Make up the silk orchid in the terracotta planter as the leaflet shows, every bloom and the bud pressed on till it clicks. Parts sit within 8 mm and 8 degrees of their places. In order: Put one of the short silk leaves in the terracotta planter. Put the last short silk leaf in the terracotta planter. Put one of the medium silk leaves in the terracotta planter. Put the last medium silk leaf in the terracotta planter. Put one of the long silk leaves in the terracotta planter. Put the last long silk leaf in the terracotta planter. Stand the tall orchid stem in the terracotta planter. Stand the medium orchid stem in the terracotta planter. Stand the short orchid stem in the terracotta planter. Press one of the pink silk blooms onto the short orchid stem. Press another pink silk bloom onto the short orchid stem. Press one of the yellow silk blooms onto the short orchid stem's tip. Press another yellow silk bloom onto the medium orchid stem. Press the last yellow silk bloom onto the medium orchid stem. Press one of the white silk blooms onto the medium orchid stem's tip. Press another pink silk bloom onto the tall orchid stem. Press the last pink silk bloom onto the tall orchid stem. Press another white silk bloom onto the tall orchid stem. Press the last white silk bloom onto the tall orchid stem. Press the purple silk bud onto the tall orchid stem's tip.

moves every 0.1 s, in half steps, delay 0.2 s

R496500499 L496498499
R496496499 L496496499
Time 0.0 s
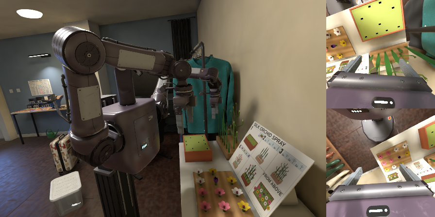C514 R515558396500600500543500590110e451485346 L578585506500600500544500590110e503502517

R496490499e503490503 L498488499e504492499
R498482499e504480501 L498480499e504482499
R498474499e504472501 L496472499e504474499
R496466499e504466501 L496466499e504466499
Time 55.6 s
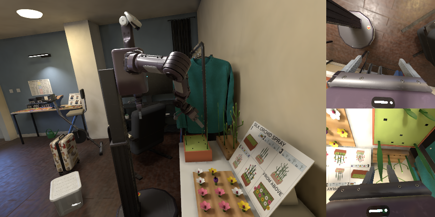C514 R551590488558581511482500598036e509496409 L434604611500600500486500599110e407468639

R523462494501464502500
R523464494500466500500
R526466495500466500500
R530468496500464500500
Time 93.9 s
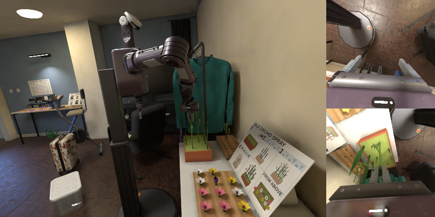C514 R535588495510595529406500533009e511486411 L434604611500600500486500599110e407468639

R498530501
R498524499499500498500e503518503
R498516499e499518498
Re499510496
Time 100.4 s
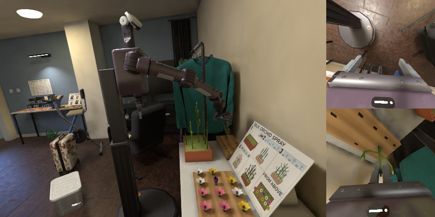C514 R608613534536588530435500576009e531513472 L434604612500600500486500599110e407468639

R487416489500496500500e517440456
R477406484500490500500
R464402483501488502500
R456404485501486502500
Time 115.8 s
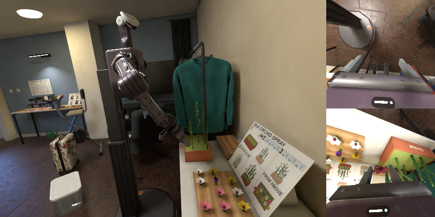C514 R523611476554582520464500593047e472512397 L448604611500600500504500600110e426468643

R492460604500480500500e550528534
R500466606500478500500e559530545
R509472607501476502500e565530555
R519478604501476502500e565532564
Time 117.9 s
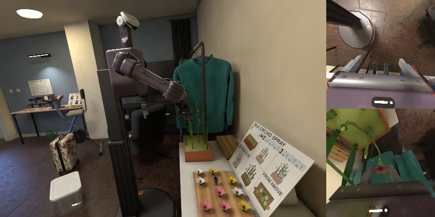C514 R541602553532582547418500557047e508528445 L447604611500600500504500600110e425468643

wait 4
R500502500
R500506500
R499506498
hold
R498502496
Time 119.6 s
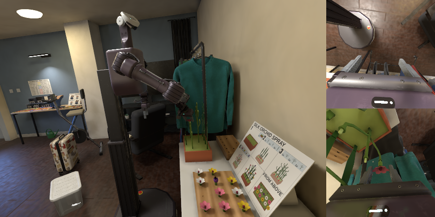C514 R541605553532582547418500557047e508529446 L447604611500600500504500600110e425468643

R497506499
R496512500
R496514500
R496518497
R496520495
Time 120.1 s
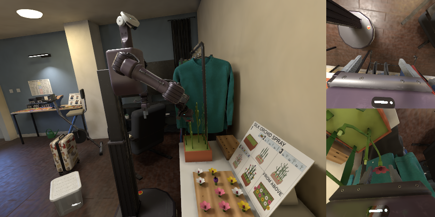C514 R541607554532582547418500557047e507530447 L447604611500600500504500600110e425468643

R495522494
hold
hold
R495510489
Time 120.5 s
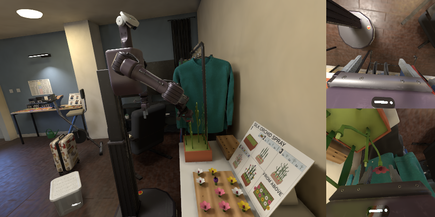C514 R541607554533581548418500557047e507530447 L447604611500600500504500600110e426468643

R494500487
R495492489
R497488493
R498488496e505490502
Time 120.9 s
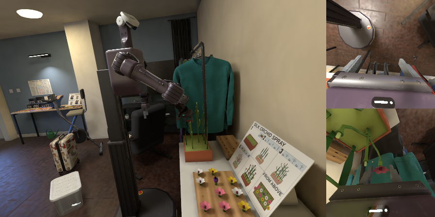C514 R541607553532582547418500557047e507530446 L448604611500600500504500600110e426468643

hold
hold
hold
hold
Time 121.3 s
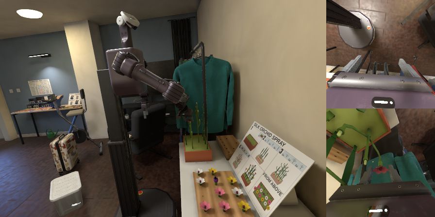C514 R541605553532582547418500557047e508529446 L447604611500600500504500600110e426468643

R496502497
R496506497
R497506499
R497504499500500500510
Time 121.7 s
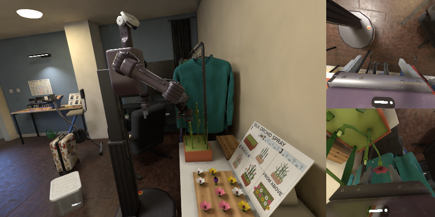C514 R541606553532582547418500557047e508529446 L448604611500600500504500600110e426468643

R499500498500500500508
hold
hold
hold
hold
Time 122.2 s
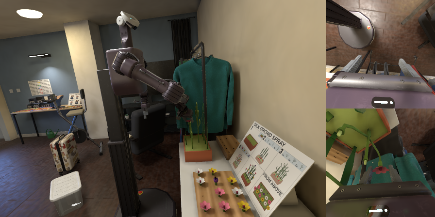C514 R541607553532582547418500557049e507529446 L447604611500600500504500600110e426468643

hold
hold
R490482489
R482464476
R473458458500504500500
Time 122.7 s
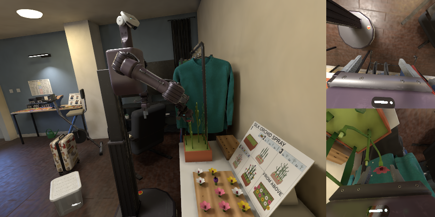C514 R540605552532582547418500557055e507529445 L448604611500600500504500600110e426468643

R464460440500508500500
R455474422500512500500e476486427
R451488408500518500503e466484421
R451502404500520500500e454486420
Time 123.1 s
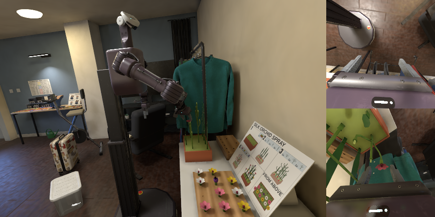C514 R534598542534582546420500560055e504526431 L448604611500600500504500600110e426468643

R455510402500522500500e445486422
R459518402500522500500e441482424
R465520399500522500500e437478430
R473524398500524500500e435474436
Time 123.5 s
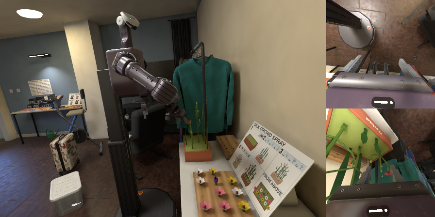C514 R524599521541582539431500572058e492522414 L447604611500600500504500600110e426468643

R483528397499524498500e438474446
R498532394499522498500e442472455
R510534397502522499500e450472462
R522534398502522499500e460476473
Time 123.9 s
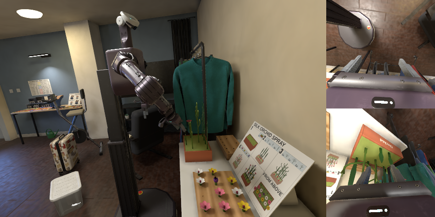C514 R519605498547582531445500583058e478516401 L447604611500600500504500600110e426468643

R527536400500522500500e468480480
R527536400500522500500
R525534401499522498500
R525534401499522498500
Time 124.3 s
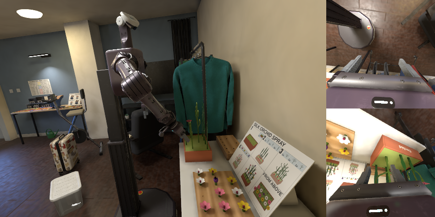C514 R525614473553582522462500592058e470511396 L448604611500600500504500600110e426468643

R526534398500522500500
R526532398500522500500
R527532400500522500500e496494497
R528534402500520500500e503500501
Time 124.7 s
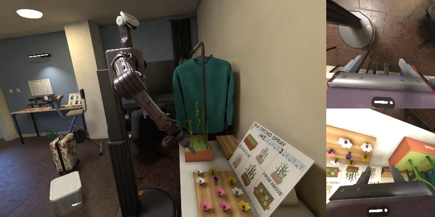C514 R531620453556582514476500597058e465510394 L447604611500600500504500600110e426468643

R528534402500520500500e505502502
R525532401500522500500
R528532402499522498500
R526532407500520500500
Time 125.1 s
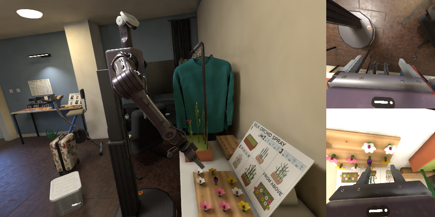C514 R538629428557582504494499600058e466510394 L448604611500600500504500600110e426468643

R524530417500516500500
R520524435498514501500
R514520455498510501500
R513516476
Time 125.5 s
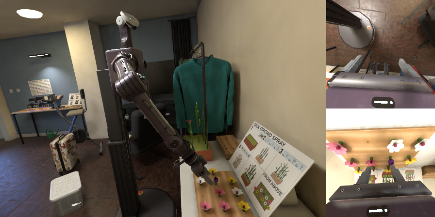C514 R543636411557582497506500600058e468514396 L447604611500600500504500600110e426468643

R509514491500502500500
R504508500
hold
hold
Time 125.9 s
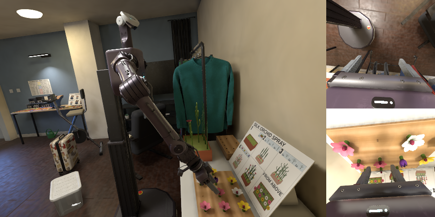C514 R546639406557582495510500600058e470517398 L447604611500600500504500600110e426468643

hold
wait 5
R499498503
hold
hold
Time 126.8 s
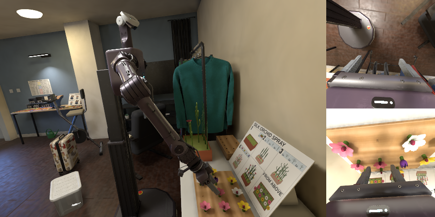C514 R546640407557582495510500600058e470517398 L447604611500600500504500600110e426468643

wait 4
R505508497
R512518497
R516524497e523522520
R516526497e524522522
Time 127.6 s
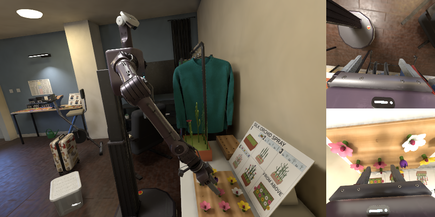C514 R547641406557582495510500600058e472519399 L447604611500600500504500600110e426468643

R514520497
R506514499
hold
R500500500
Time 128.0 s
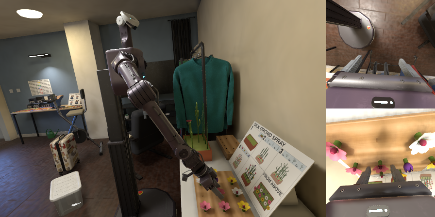C514 R551647406557582495510500600058e476523403 L448604611500600500504500600110e426468643

R499498498499500498460
R500498500499500498460
R497498499500500500460
hold
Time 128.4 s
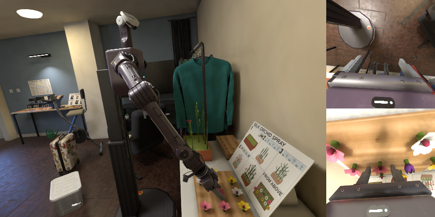C514 R551647406557582495510500600058e476523403 L447604611500600500504500600110e426468643

hold
R498498501500500500460
R498498501500500500490
R500498500500500500490
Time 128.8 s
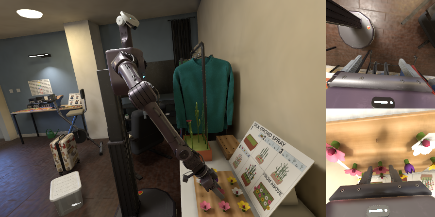C514 R551647406557582495510500600047e476523403 L447604611500600500504500600110e426468643

R500500500500500500490
hold
hold
hold
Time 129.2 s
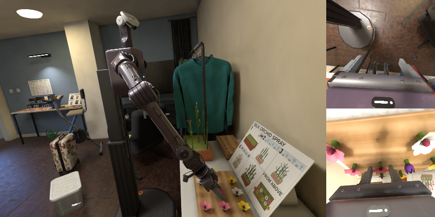C514 R551647406557582495510500600047e476523403 L447604611500600500504500600110e426468643

hold
R498484501
R497468504
R494458516500496500500
R492450533499490503500
R491438551500486504500
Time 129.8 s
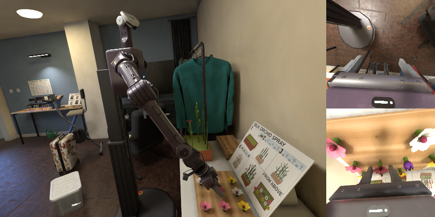C514 R551642406557582495509500600047e474519400 L448604611500600500504500600110e426468643

R491428564500482504500
R489426574501478506500
R488428577501478506500e489456483
R490432580499478507500
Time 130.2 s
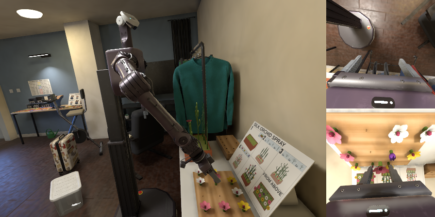C514 R549628418555584501497500600047e469509395 L447604611500600500504500600110e426468643

R490436585499476507500
R489440588499474507500
R488444590499474507500
R484444590499476507500
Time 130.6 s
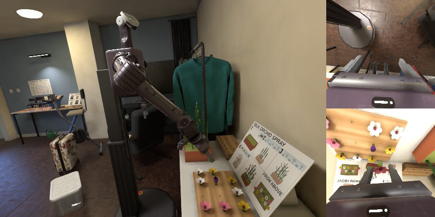C514 R547613437549586510479500598047e468503393 L447604611500600500504500600110e425468643

R481444589498476505500
R479440586498478505500
R478438582498478505500e532488511
R475438581498478505500
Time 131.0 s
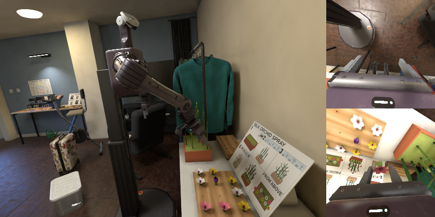C514 R544601457543589518461500592047e472501394 L447604611500600500504500600110e425468643

R475438581496480506500
R476440583498480505500
R477444586499478503500
R477452591498476501500e568494538
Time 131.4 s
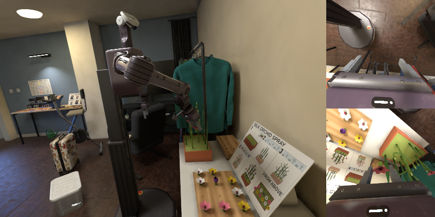C514 R539587475536591522447500585047e481499397 L447604611500600500504500600110e426468643

R480464596500476500500e573498549
R488486599503476496500e566508550
R493510599506476495500
R500534591510480493500
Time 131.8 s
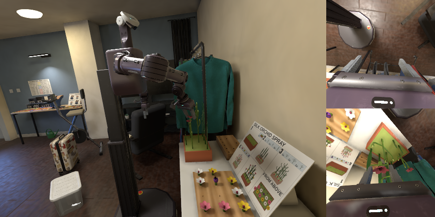C514 R535578496531591528432501574047e496500407 L447604611500600500504500600110e425468643

R507554583513482489500
R511566573513484489500
R513568558513488489500e509544533
R512562543512490492500
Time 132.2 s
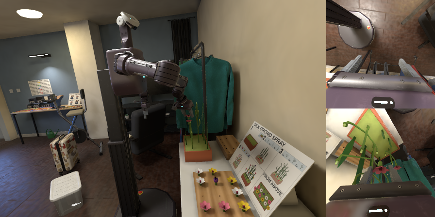C514 R536587516531587539422500562047e503510417 L448604611500600500504500600110e425468643

R509552527508494494500
R505538511505498496500
R501526502
R498514496
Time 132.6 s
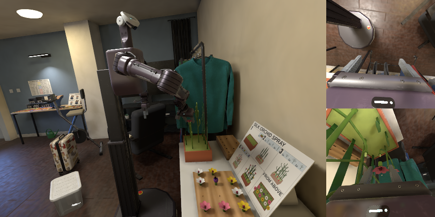C514 R538600526532583546418500557047e503516422 L448604611500600500504500600110e426468643

hold
hold
hold
hold
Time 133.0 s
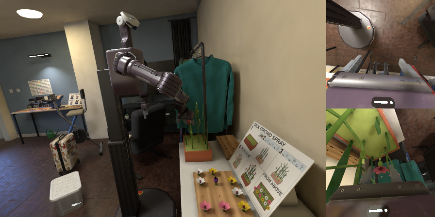C514 R538602526533582547418500557047e503517422 L447604611500600500504500600110e426468643

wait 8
R498498496
hold
hold
hold
hold
hold
hold
R497500499
R497502499
R497504499
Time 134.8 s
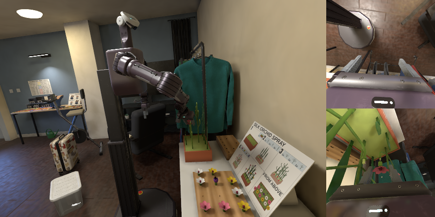C514 R538602526533582547418500557047e503517422 L447604611500600500504500600110e426468643

R497504499
R496504497
R498504496
R499504498
